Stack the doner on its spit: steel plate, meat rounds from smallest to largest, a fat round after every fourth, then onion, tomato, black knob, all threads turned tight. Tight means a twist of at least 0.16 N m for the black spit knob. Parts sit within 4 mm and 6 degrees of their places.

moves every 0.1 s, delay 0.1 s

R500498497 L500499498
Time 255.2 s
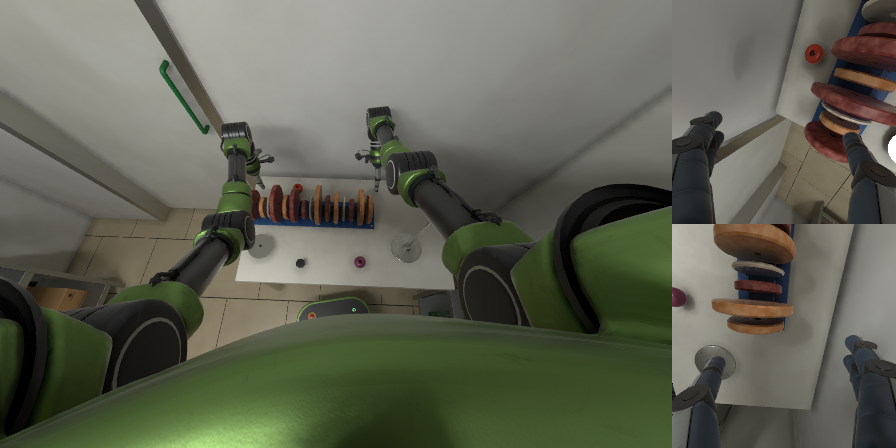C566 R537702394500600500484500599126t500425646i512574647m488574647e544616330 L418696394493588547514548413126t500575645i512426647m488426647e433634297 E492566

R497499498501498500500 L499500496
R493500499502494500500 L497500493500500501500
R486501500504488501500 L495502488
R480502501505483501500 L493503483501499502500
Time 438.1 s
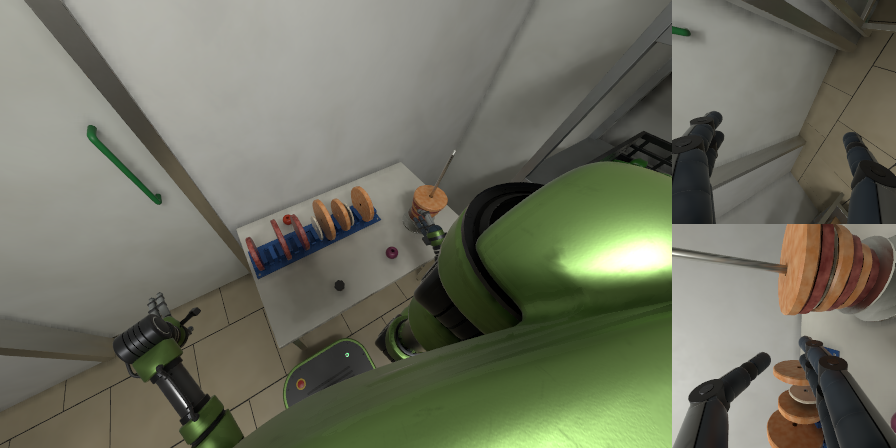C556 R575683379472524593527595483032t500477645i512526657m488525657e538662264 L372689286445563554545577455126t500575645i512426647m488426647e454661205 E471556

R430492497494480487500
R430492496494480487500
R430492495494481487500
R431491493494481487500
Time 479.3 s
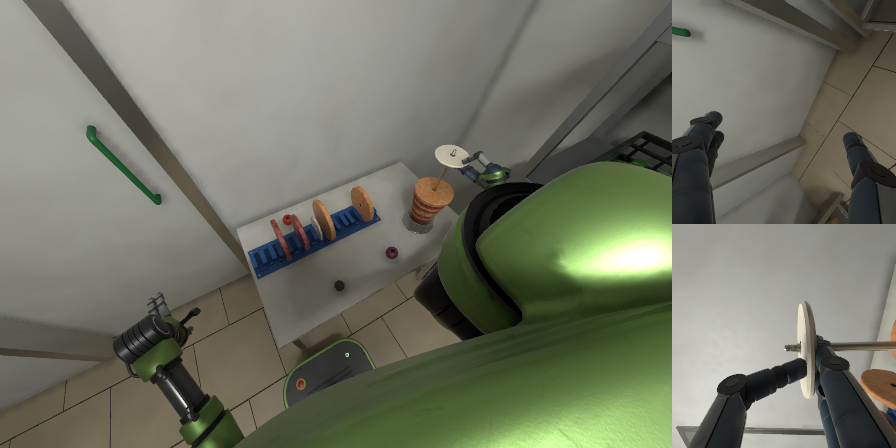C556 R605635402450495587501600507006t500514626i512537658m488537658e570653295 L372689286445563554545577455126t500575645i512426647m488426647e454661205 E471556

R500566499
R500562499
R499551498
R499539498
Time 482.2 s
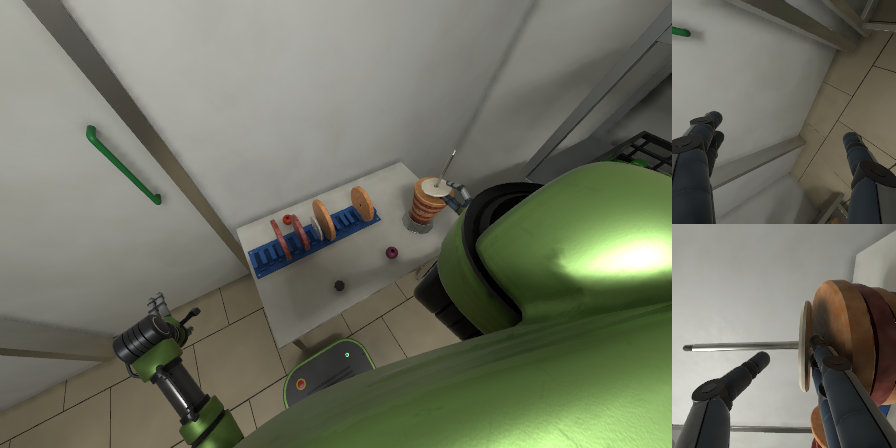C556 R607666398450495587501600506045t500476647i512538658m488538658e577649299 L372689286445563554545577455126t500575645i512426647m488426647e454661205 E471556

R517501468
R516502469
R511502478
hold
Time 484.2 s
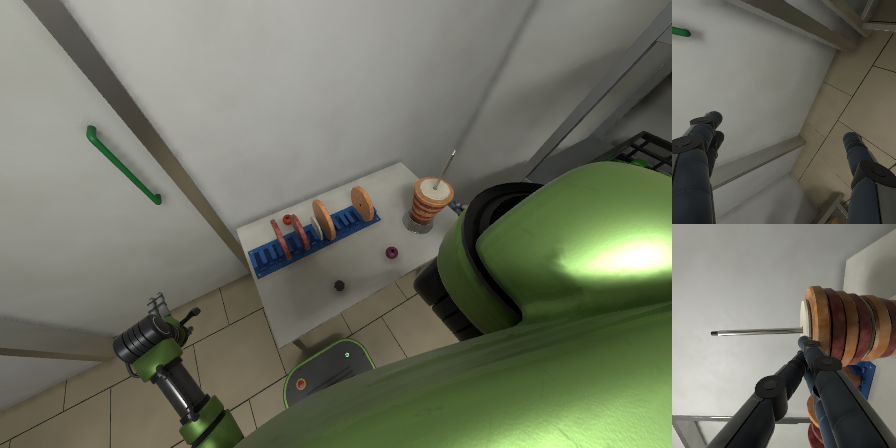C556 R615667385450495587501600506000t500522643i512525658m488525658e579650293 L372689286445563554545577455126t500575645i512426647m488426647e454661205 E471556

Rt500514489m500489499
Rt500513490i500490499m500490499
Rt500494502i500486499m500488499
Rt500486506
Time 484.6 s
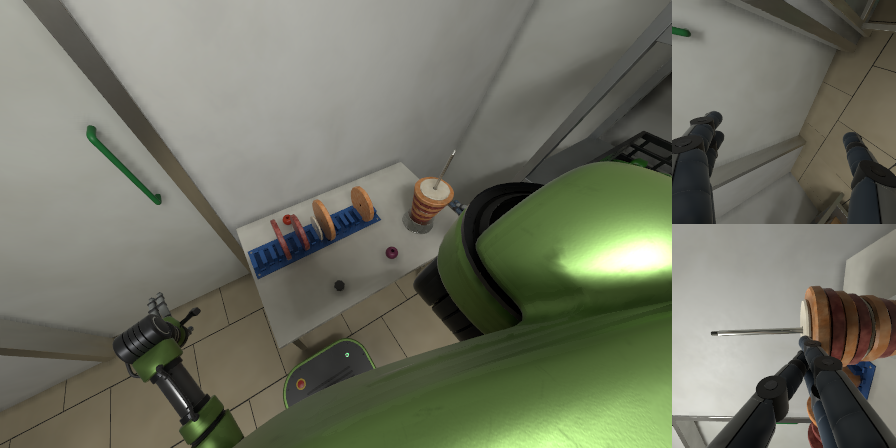C556 R615667385450495587501600506000t500521643i512525658m488525658e579650293 L372689286445563554545577455126t500575645i512426647m488426647e454661205 E471556

Rt500491503i500487498
Rt500491502
Rt500491502m500495499
Rt500491501
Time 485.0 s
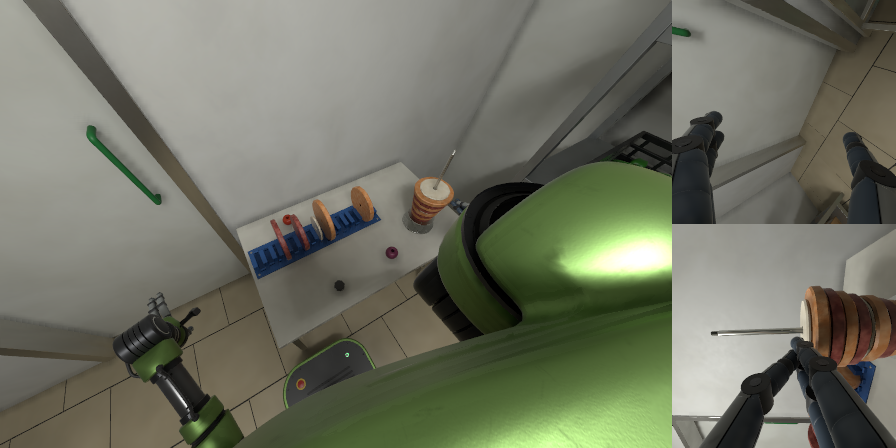C556 R615667385450495587501600506000t500510646i512515656m488516657e579650293 L372689286445563554545577455126t500575645i512426647m488426647e454661205 E471556

Rt500491501
Rt500491500
Rt500491500
Rt500491499
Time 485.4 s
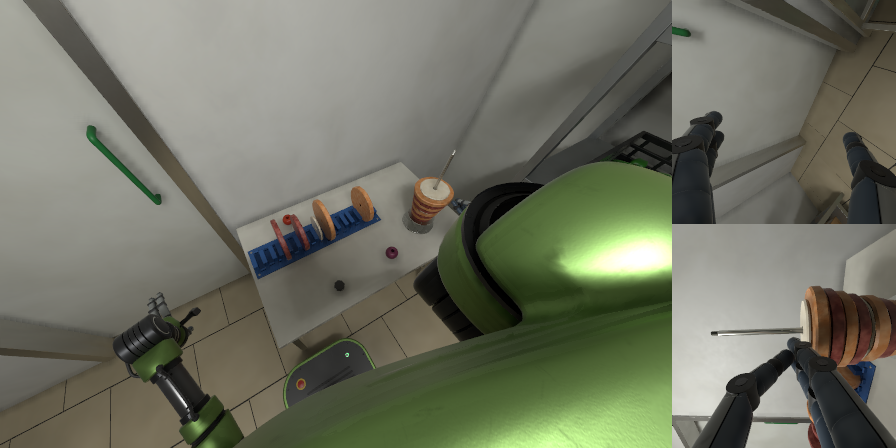C556 R615667385450495587501600506000t500500647i512512656m488514656e579650293 L372689286445563554545577455126t500575645i512426647m488426647e454661205 E471556

Rt500491499
Rt500491498
Rt500490498
Rt500488499
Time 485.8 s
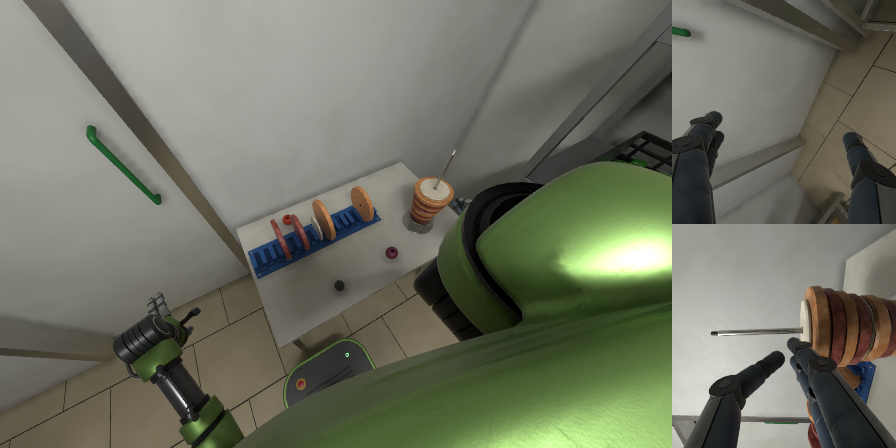C556 R615667385450495587501600506006t500489645i512512656m488514656e579650293 L372689286445563554545577455126t500575645i512426647m488426647e454661205 E471556

Rt500485501
R494497497500499497500t500483501
R486494494500497494500t500485501
R472491492500494489500t500490500
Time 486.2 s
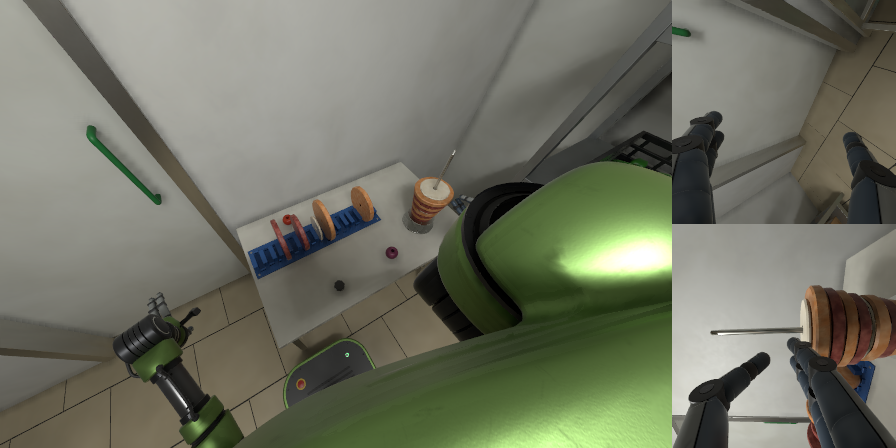C556 R613667384449496586504600506025t500471646i512512656m488514656e577651292 L372689286445563554545577455126t500575645i512426647m488426647e454661205 E471556

R460488490500492484500
R449488491499490481500
R442488492498489479500
R437490495497488479500
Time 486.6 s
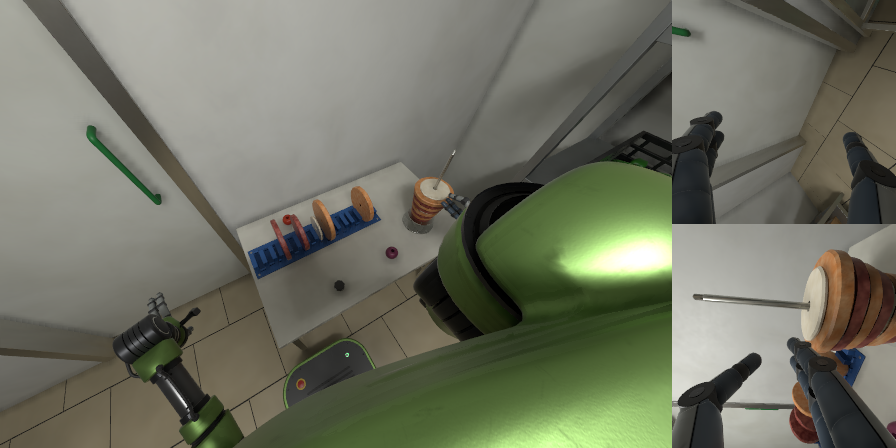C556 R598664382441508581523597506029t500466646i512512656m488514656e568656287 L372689286445563554545577455126t500575645i512426647m488426647e454661205 E471556

R435491497496488479500
R433493498495488479500
R432494498495488479500
R431496498495489479500
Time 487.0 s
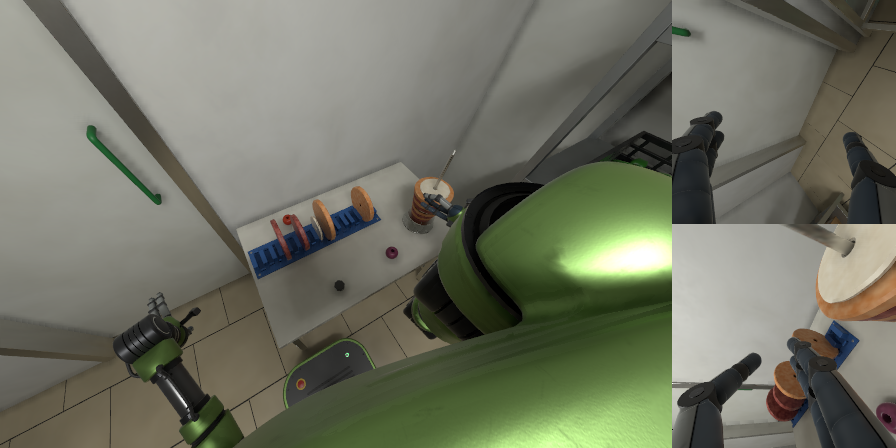C556 R576662381436528571545589506030t500466646i512512656m488514656e558659282 L372689286445563554545577455126t500575645i512426647m488426647e454661205 E471556

R431496498495489479500
R431497497495489479500
R431498496495489479500
R432499494495490479500
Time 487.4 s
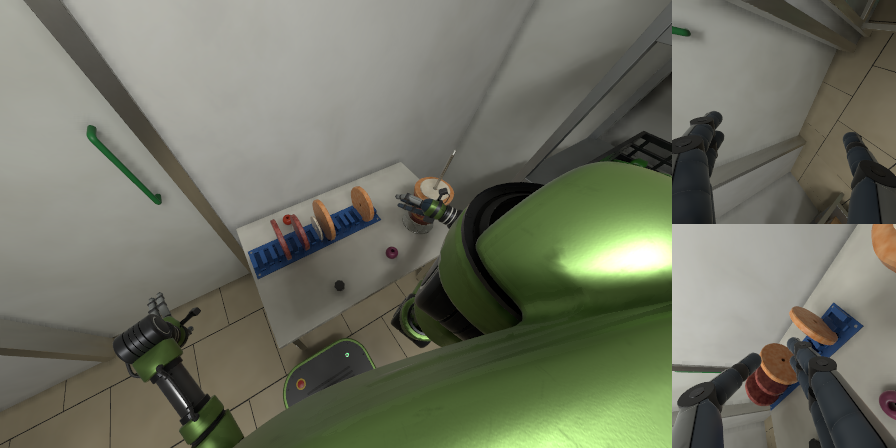C556 R554662380437547561565576508030t500466646i512512656m488514656e550661278 L372689286445563554545577455126t500575645i512426647m488426647e454661205 E471556

R433499493496490479500
R434500491497491478500
R435500491498491478500
R436502490498491478500
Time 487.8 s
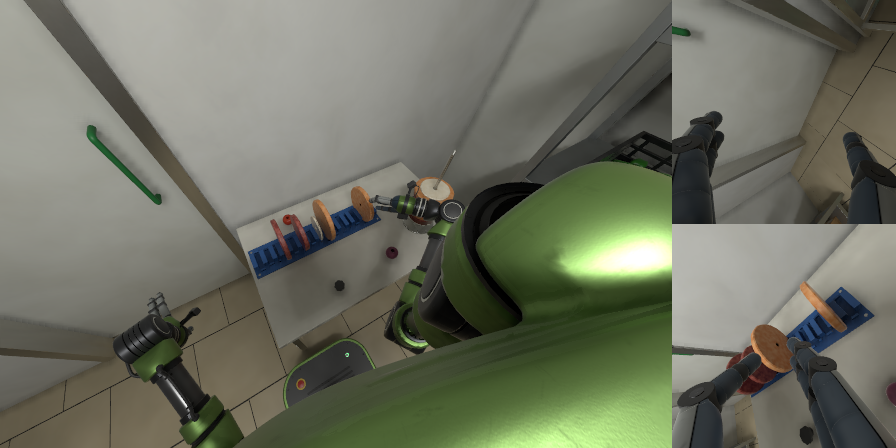C556 R529662377447567552582555513030t500466646i512512656m488514656e544662274 L372689286445563554545577455126t500575645i512426647m488426647e454661205 E471556

R437503490499491478500
R438505490499491478500
R438506491500490478500
R438509492500490478500
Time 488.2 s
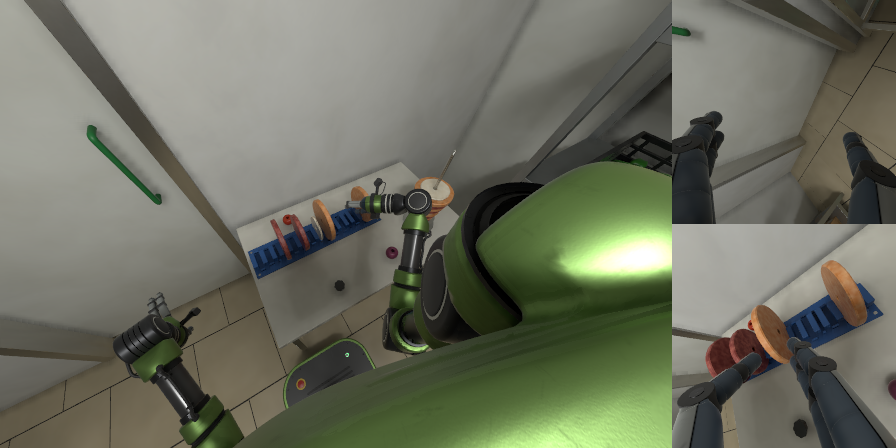C556 R511664374459578547591535521030t500466646i512512656m488514656e542662273 L372689286445563554545577455126t500575645i512426647m488426647e454661205 E471556

R437512493500490478500
R436516494500490478500
R435520494499490478500
R435523495499490478500
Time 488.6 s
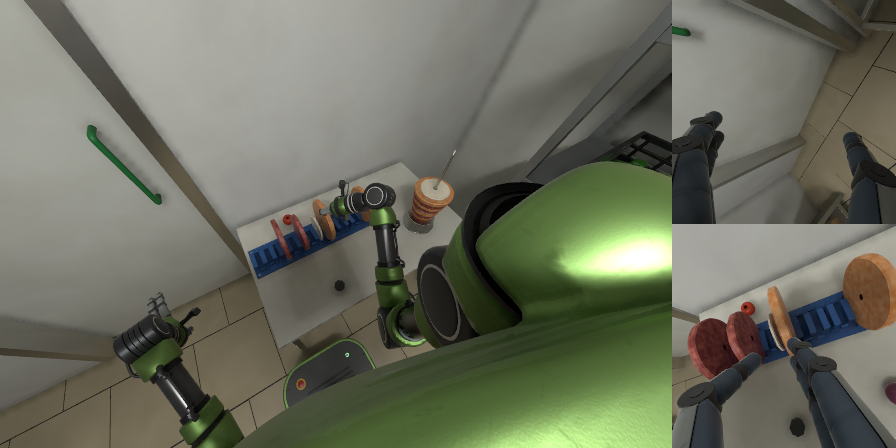C556 R491670372476587544594511531030t500466646i512512656m488514656e539661278 L372689286445563554545577455126t500575645i512426647m488426647e454661205 E471556

R435527495498490478500
R439533496497491480500
R444538497496492482500
R458544502497494487500
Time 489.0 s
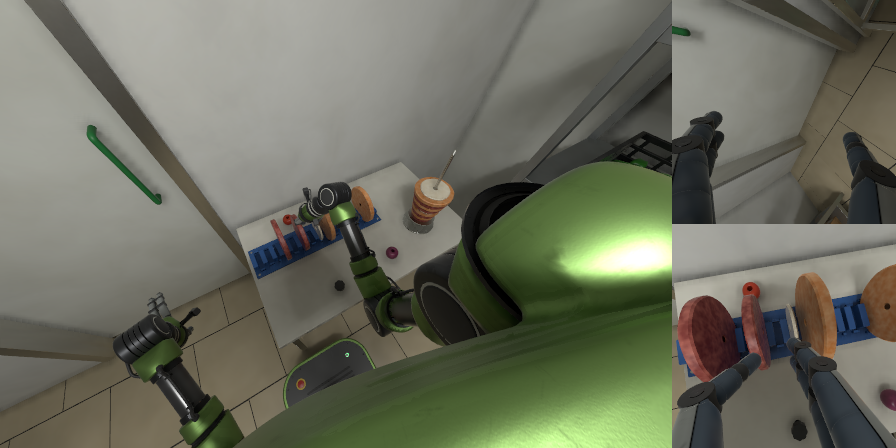C556 R471680371493592539591489541030t500466646i512512656m488514656e531659286 L372689286445564554545577455126t500575645i512426647m488426647e455661205 E471556

R472548508
R485547512
R492542512
R494534510
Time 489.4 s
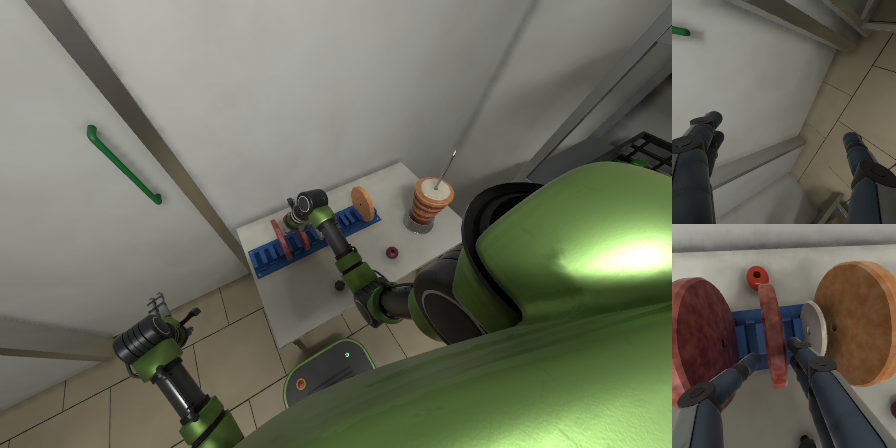C556 R463696373498593538588484544030t500466646i512512656m488514656e527658290 L372689286445563554545577455126t500575645i512426647m488426647e455661205 E471556

R494528507
R495518504
R497510502500500500500
hold
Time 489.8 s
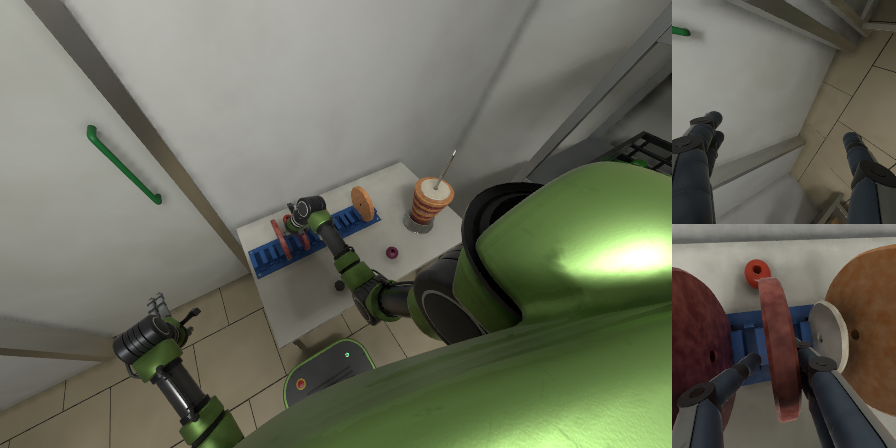C556 R461703375498593538588484544030t500466646i512512656m488514656e526657291 L372689286445564554545577455126t500575645i512426647m488426647e455661205 E471556

hold
R501499499
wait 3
R501499500
R502499500
hold
hold
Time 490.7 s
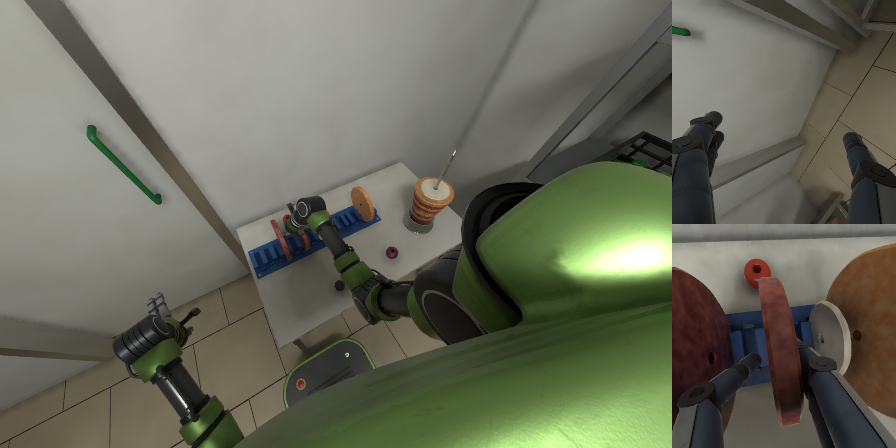C556 R461704376498593538588484544030t500466646i512512656m488514656e526657291 L372689286445563554545577455126t500575645i512426647m488426647e455661205 E471556

hold
Rt500513500
Rt500517500
Rt500524494
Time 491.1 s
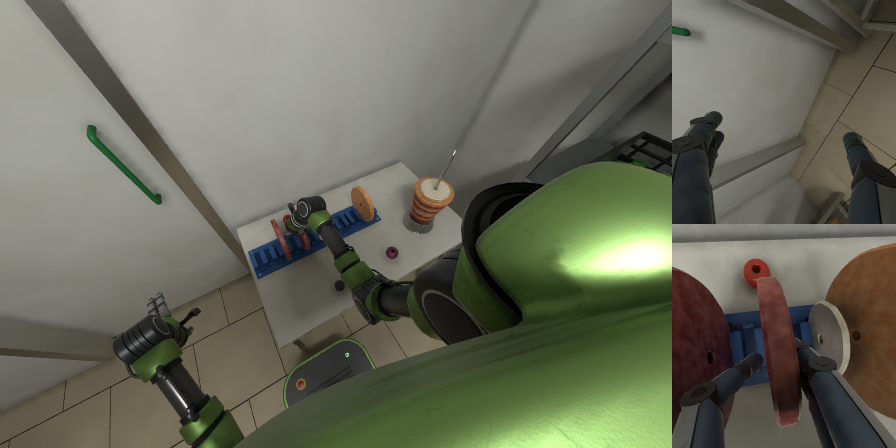C556 R461704376498593538588484544021t500475646i512512656m488514656e526657291 L372689286445563554545577455126t500575645i512426647m488426647e455661205 E471556

Rt500526490
Rt500525488
Rt500524487
Rt500524487
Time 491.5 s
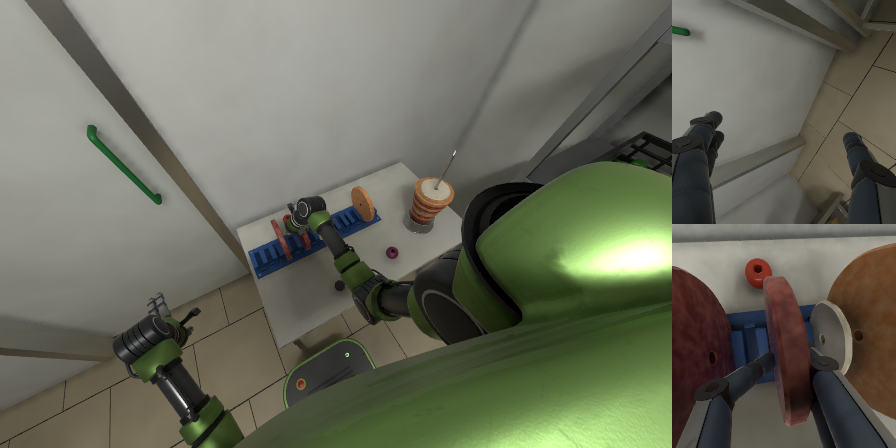C556 R461704375497593537588485544015t500485643i512516656m488517657e526657291 L372689286445564554545577455126t500575645i512426647m488426647e455661205 E471556

Rt500524487
Rt500524487
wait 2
R501492498
R500483495
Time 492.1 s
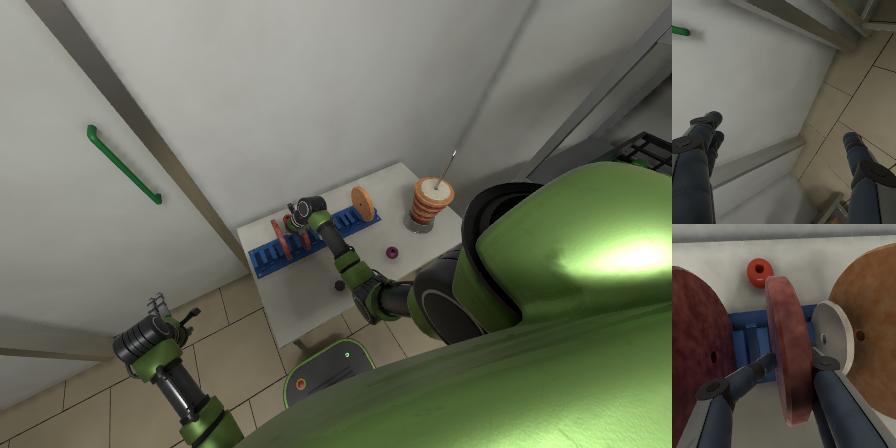C556 R461704375497593537588486544014t500486643i512517657m488518657e527657291 L372689286445564554545577455126t500575645i512426647m488426647e455661205 E471556

R501467493501501500500
R505454492501502502500
R512443492500504508500
R520438493499506513500
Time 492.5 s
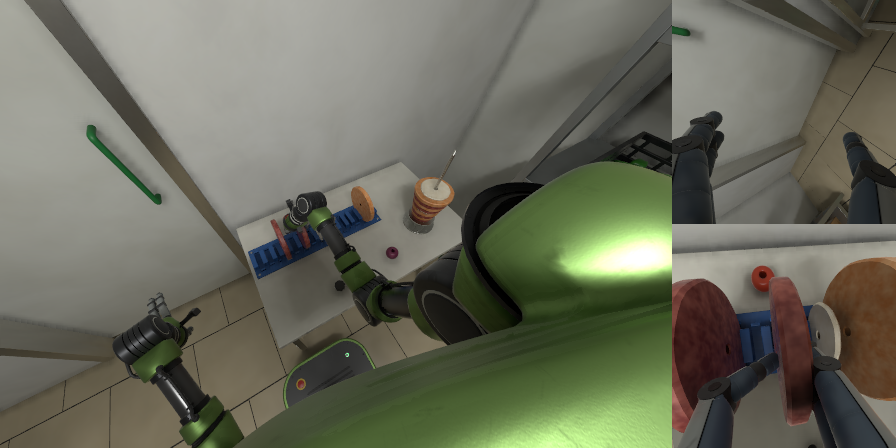C556 R462692373494593537589488543014t500492641i512522657m488523658e527658290 L372689286445563554545577455126t500575645i512426647m488426647e455661204 E471556

R526439496498508518500
R531440498498509521500
R535443501499510522500
R539445503500510522500
